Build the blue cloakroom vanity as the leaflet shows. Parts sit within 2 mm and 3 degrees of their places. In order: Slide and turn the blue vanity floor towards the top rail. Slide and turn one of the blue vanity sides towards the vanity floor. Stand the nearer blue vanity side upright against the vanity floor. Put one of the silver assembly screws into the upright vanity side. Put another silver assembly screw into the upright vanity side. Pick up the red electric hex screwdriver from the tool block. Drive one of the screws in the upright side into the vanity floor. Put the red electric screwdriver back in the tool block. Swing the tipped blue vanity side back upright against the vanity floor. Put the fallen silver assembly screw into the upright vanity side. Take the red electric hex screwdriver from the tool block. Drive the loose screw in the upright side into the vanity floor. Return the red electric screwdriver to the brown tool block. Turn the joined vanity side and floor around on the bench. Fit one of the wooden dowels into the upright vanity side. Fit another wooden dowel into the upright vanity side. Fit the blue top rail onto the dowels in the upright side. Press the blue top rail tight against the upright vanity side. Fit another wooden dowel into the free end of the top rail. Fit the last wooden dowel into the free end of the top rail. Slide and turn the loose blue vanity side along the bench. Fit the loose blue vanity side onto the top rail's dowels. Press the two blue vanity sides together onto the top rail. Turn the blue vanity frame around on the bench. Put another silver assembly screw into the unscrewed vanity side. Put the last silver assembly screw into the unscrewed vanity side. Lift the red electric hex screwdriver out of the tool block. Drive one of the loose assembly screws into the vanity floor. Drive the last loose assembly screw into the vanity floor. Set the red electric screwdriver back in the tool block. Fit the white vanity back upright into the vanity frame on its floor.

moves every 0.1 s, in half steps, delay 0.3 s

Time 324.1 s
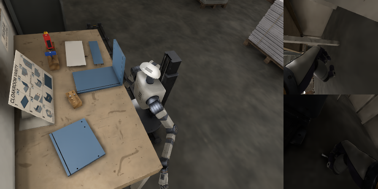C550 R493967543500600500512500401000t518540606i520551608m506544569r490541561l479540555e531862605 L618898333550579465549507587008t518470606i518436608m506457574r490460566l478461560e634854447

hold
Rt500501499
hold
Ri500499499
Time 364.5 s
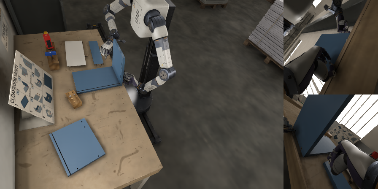C550 R465740542482588457466453419000t521545581i517548624m506544574r490540566l478539560e459700663 L505753498407492464515582444009t518470607i518435608m506456574r490460565l479461559e584705478

L566500529
L558500525
L532500513
hold
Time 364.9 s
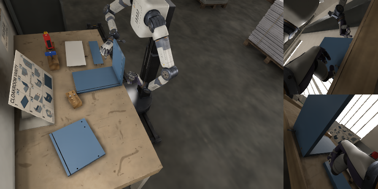C550 R465740542482588457466453419000t521545581i517548624m506544574r490540566l478539560e459700663 L516753503407492464515582444009t518470607i518435608m506456574r490460566l479461560e589703479

R499500498
hold
hold
Lt500503504i499496506m500500504r500500501
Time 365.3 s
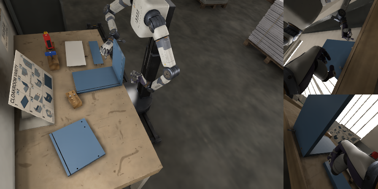C550 R465740542482588457466453419000t521545581i517548624m506544574r490540566l478539560e459700663 L520753505407492464514582444009t518470607i518435608m506456574r490460566l479461560e590703480

Lt500514513i498484515m499496521r500502512l501501504
Lt501530517i501469516m498475542r498491538l501499526
Lt499534511i503466508m498452543r496455553l497476546
Lt498526503i505478501m499444527r496438540l491441538
Lt497513499i503491499m500467508r499451515l492439515
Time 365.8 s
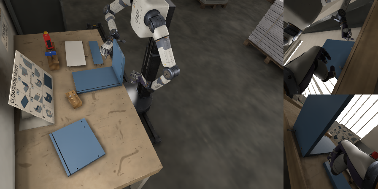C550 R465740542482588457466453419000t521545581i517548624m506544574r490540566l478539560e459700663 L520753505407492464514582444025t518479616i516423620m506455589r490462574l479462563e590703480

Lt498506499m500482501r501474500l496465497
Lm500493500r501488498l501488495
Lm500495500l501494497
Ll501497499 B500498500
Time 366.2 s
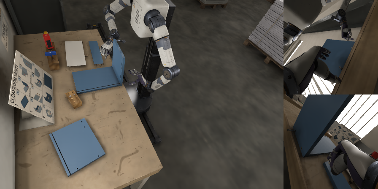C550 R465740542482588457466453419000t521545581i517548624m506544574r490540566l478539560e459700663 L520753505407492464514582444096t516510623i521394624m504400625r487402623l471404607e590703480

Ll500497499 B500492500
B500483501
B501473502
B502463502
